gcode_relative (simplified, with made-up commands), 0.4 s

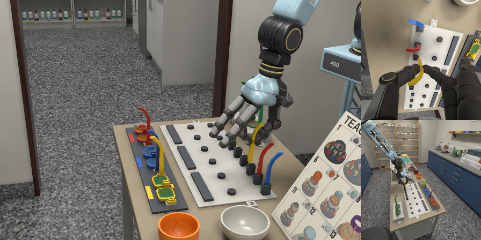R 644 109 115, 16 -2 -99, 97 -16 16, 1, tips 0 -13 174, 30 104 173, 0 12 177, -30 103 173. Base. Camera 1350 908 630, -47 -78 -41, -86 50 3

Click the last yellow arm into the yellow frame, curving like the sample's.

G91 G1 X44.3 Y3.8 Z-0.1 A-0.1 B0.7 C29.4 S0.0
